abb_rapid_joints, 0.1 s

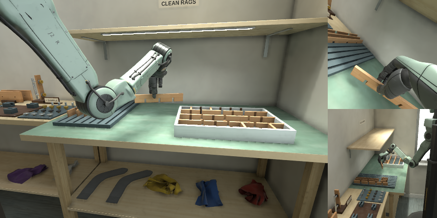R joints -28 22 100 34 -89 -40, 532 394 117, 2 16 -99, 21 96 16, 3, tips 19 44 149, 31 66 150, 7 67 150, -13 46 70. Torso joints 620. Base. Camera 255 -464 295, 35 89 -28, 93 -37 -2
MoveAbsJ [-28.0,22.1,100.1,33.9,-88.6,-39.5], vmax, fine, tool0;
g_MoveTo 3.5;
Set_thumb [19.0,43.7,148.9];
Set_index [31.2,66.0,150.3];
Set_middle [7.3,66.5,149.9];
Set_ring [-12.9,45.5,70.4];
Set_torso [620.5];
Set_base [0.0,0.0,0.0];

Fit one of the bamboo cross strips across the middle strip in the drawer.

MoveAbsJ [-24.8,21.2,102.0,26.5,-85.3,-31.1], vmax, fine, tool0;
g_MoveTo 0.0;
Set_thumb [22.1,65.4,141.2];
Set_index [28.8,55.4,146.3];
Set_middle [6.9,56.8,145.2];
Set_ring [-12.9,45.4,70.3];
